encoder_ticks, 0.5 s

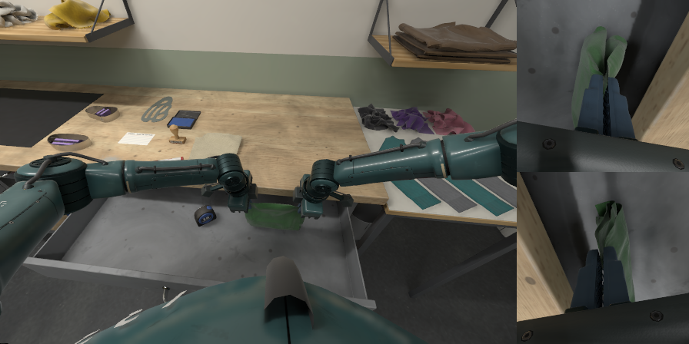R joints 90 22 -126 92 73 -45 -11, 493 -89 641, 24 10 -97, -97 -2 -24, 4. L joints 66 30 -92 92 58 -64 -23, 492 78 641, 24 -15 -96, 97 -1 24, 3. Torso joints 503. Base. Head 6 46. Camera 109 8 1186, 69 7 -72, 10 -100 0
3068,2300,619,3093,2876,1532,1920,4,2797,2384,998,3092,2712,1324,1785,3,503,0,0,2048,2112,2569

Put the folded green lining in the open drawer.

3024,2326,632,3153,2777,1510,1998,2,2775,2403,966,3148,2666,1336,1846,0,501,0,0,2048,2112,2568
